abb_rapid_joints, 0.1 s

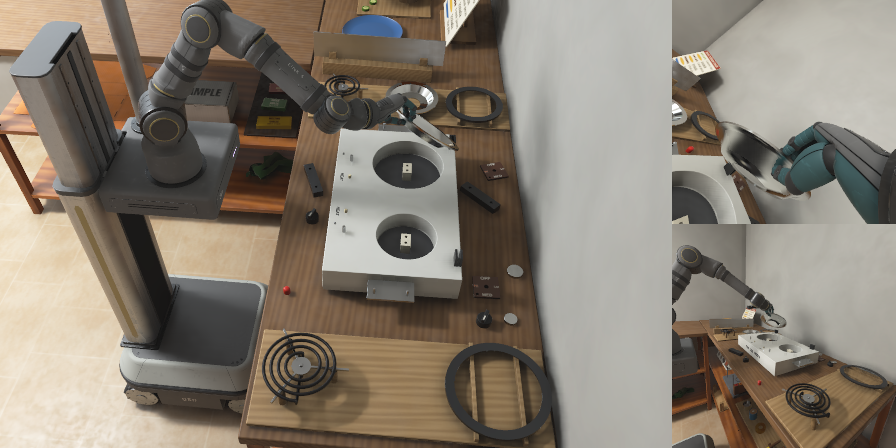R joints -20 25 -35 103 -72 -51 63, 611 52 239, 47 31 -83, 68 46 56, 0, tips 13 36 101, 18 45 104, 4 47 105. Torso joints 568. Base. Camera 573 -1089 1140, -7 67 -74, 99 10 0
MoveAbsJ [-20.2,25.2,-35.4,102.7,-71.8,-51.5,62.6], vmax, fine, tool0;
g_MoveTo 0.0;
Set_thumb [13.0,35.7,101.4];
Set_index [18.1,45.0,104.5];
Set_middle [4.2,46.7,104.7];
Set_torso [568.3];
Set_base [0.0,0.0,0.0];

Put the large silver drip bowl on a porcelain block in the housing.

MoveAbsJ [-20.5,27.6,-33.6,104.2,-67.1,-51.9,57.7], vmax, fine, tool0;
Set_thumb [13.2,50.3,95.1];
Set_index [16.0,24.1,91.8];
Set_middle [4.2,35.6,97.6];
Set_base [0.0,0.1,0.0];
